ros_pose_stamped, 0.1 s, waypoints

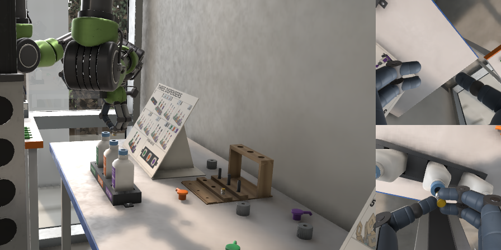R 268 2 169, -2 -8 -100, 2 -100 8, 1, tips 0 -9 129, 12 9 131, -12 9 130. L 367 385 242, 0 0 -100, -34 94 0, 45, tips 0 32 130, 12 -31 131, -12 -31 131. Base. Camera -479 -1051 464, 69 69 -20, 71 -70 5
right_pose: {position: {x: 0.2684, y: 0.0018, z: 0.1693}, orientation: {x: 0.999, y: 0.010, z: -0.011, w: 0.040}}
right_gripper: {position: 0.0009}
right_thumb: {thumb_x: 0.0000, thumb_y: -0.0094, thumb_z: 0.1287}
right_index: {index_x: 0.0115, index_y: 0.0087, index_z: 0.1307}
right_middle: {middle_x: -0.0115, middle_y: 0.0086, middle_z: 0.1304}
left_pose: {position: {x: 0.3672, y: 0.3855, z: 0.2424}, orientation: {x: 0.173, y: -0.985, z: 0.001, w: 0.002}}
left_gripper: {position: 0.0454}
left_thumb: {thumb_x: 0.0000, thumb_y: 0.0317, thumb_z: 0.1295}
left_index: {index_x: 0.0115, index_y: -0.0308, index_z: 0.1308}
left_middle: {middle_x: -0.0115, middle_y: -0.0308, middle_z: 0.1308}
base: {forward: 0.0000, left: 0.0000, turn_left: 0.000}

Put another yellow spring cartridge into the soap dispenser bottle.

right_pose: {position: {x: 0.2681, y: 0.0021, z: 0.1671}, orientation: {x: 0.999, y: 0.009, z: -0.011, w: 0.038}}
right_gripper: {position: 0.0000}
right_thumb: {thumb_x: 0.0000, thumb_y: -0.0067, thumb_z: 0.1272}
right_index: {index_x: 0.0115, index_y: 0.0060, index_z: 0.1296}
right_middle: {middle_x: -0.0115, middle_y: 0.0076, middle_z: 0.1298}
left_pose: {position: {x: 0.3670, y: 0.3853, z: 0.2425}, orientation: {x: 0.173, y: -0.985, z: 0.001, w: 0.001}}
left_gripper: {position: 0.0452}
left_thumb: {thumb_x: 0.0000, thumb_y: 0.0319, thumb_z: 0.1291}
left_index: {index_x: 0.0115, index_y: -0.0308, index_z: 0.1301}
left_middle: {middle_x: -0.0115, middle_y: -0.0308, middle_z: 0.1301}
base: {forward: 0.0000, left: 0.0003, turn_left: 0.000}
